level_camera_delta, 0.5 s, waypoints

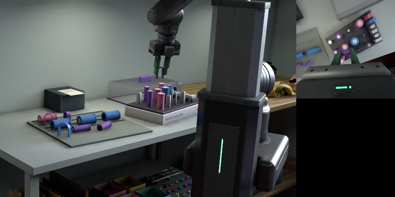R 66 334 1839, -9 98 18, 89 0 46, 27. Base. Camera 514, 1 23 97, 100 -6 0

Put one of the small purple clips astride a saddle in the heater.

R565482603500461500473 B500500500
